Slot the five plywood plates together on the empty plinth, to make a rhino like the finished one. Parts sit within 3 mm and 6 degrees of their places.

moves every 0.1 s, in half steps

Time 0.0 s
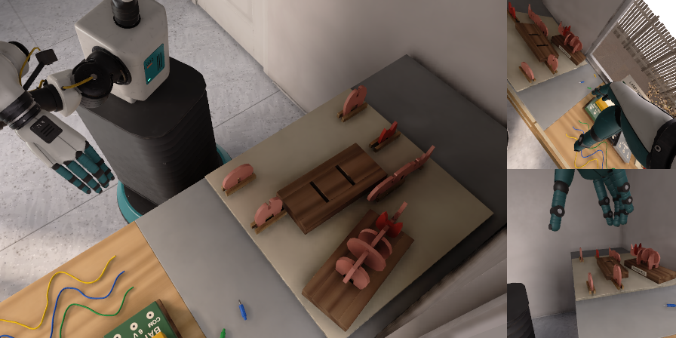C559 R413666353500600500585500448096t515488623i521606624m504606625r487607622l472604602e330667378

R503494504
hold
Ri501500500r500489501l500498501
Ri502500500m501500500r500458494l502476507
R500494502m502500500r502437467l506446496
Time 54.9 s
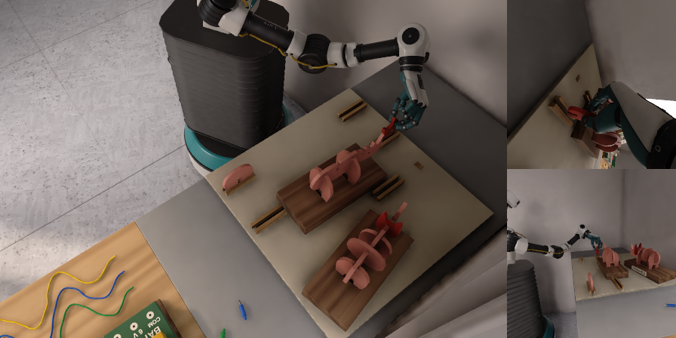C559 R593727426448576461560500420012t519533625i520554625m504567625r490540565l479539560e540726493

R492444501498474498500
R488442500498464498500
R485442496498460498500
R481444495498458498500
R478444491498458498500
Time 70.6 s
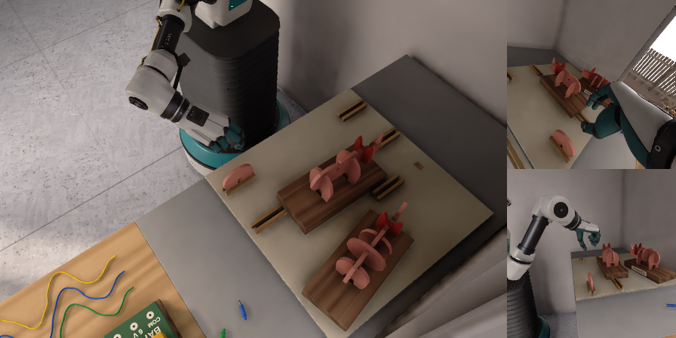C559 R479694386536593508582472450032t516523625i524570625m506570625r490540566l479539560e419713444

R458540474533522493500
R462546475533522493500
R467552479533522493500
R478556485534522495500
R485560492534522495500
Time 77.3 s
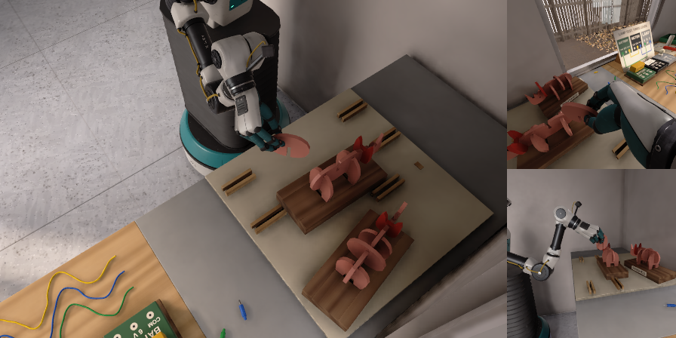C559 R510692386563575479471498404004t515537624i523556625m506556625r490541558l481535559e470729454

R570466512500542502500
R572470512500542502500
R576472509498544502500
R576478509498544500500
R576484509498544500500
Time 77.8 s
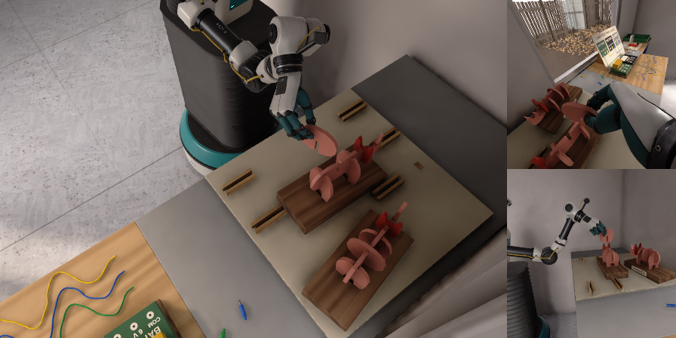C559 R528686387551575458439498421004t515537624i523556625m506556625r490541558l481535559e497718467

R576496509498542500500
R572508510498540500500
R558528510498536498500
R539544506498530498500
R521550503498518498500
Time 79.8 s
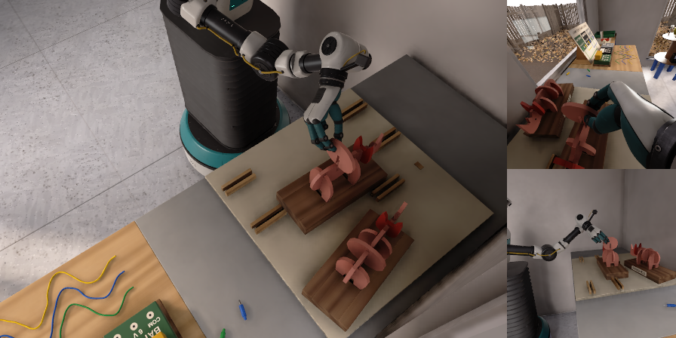C559 R542702388536574443417498444004t515537624i523556625m506556625r490541558l481535559e506717478

R499534504
R501538504
R500536502
R500536502
R501538504
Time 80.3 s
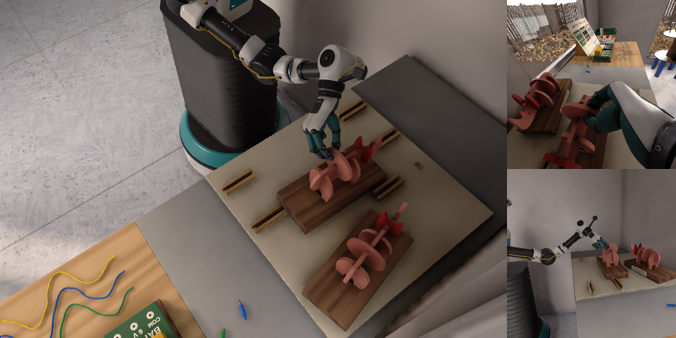C559 R542712388536574443417497444004t515537624i523556625m506556625r490541558l481535559e504724480

R501536504
R501534504
R500518502
R498508502
hold
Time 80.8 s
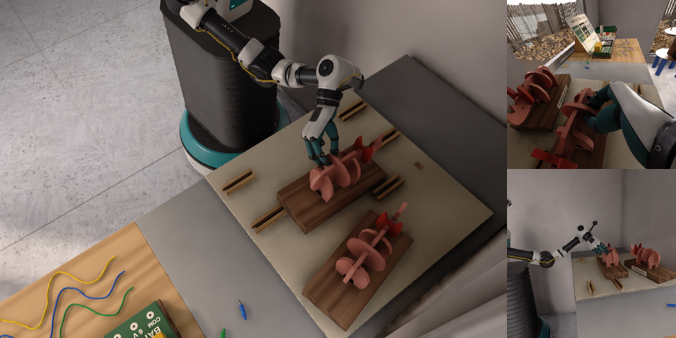C559 R542719388536574443417497444004t515537624i523556625m506556625r490541558l481535559e503728481

hold
R500498502
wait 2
Rt500506498i499497499m500497499l500500501
R500500502t500501500i500499500m500499500l500501500
Rt500498500i500502500m500502500l501500500
R499496504t500496500i500504500m500504500l501500500
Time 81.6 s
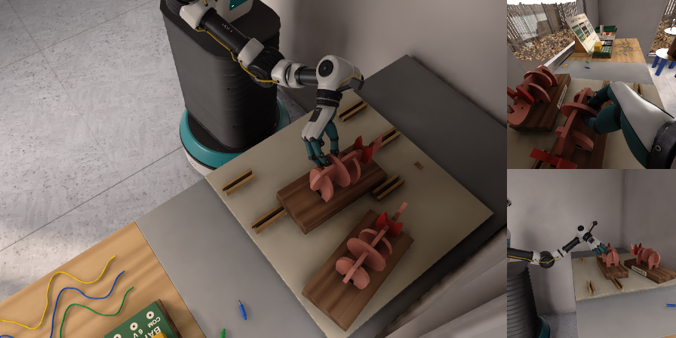C559 R542719388536574443417498444008t515535624i523557625m506557625r490541558l480535559e503728481

R495478509t500492500i500509500m500510500r500500502l500501500
R490458518t500492500
R485440522t500495500r500501504l499502502
R477434524r500500504l500502501
R462426518i500501500
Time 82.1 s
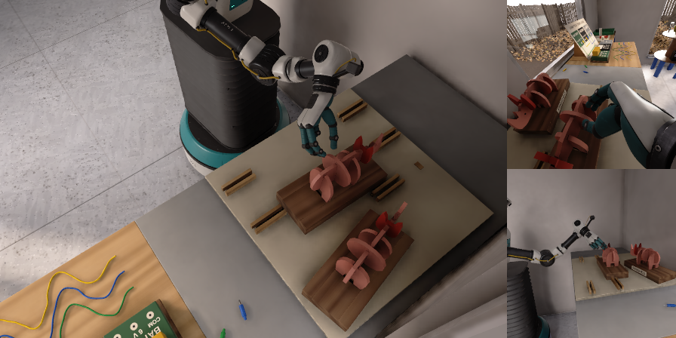C559 R538708392536574443417498444024t515527624i523566625m507567625r490541563l479537560e504726481

R447424510l500501500
R437426499r499500502l500501500
R436436493
R444448492r500500502
R459464494500500500500
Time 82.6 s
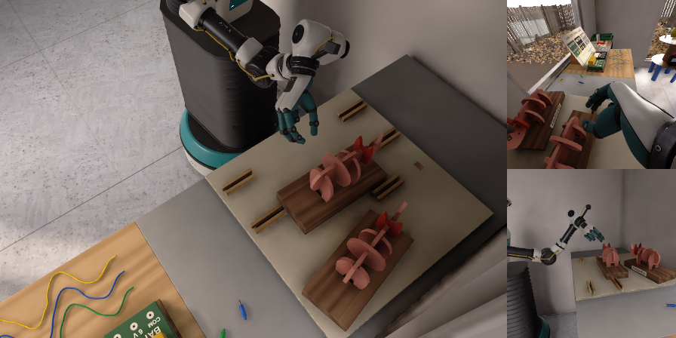C559 R524694390536574443417498444025t515527624i523566625m507567625r490541565l479539560e502722475

R477478497
hold
hold
R501496504
hold
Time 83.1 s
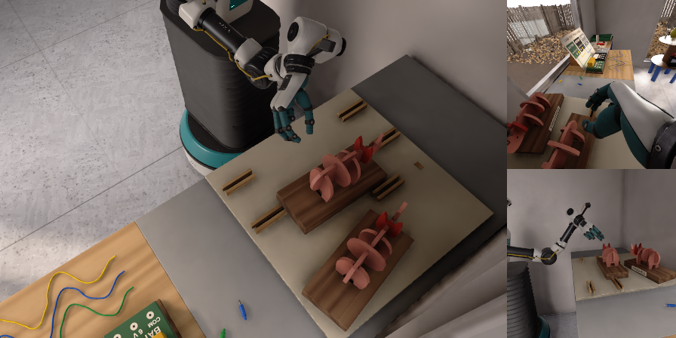C559 R522692390536574443417498444025t515527624i523566625m507567625r490541566l479539560e501721473

hold
hold
hold
hold
hold
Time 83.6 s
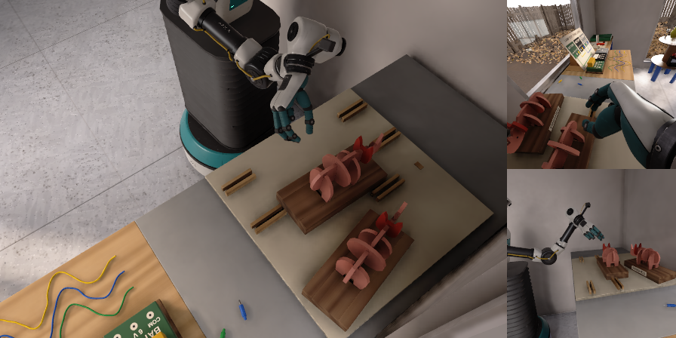C559 R522692390536574443417498444025t515527624i523566625m507567625r490541566l479539560e501721473

done
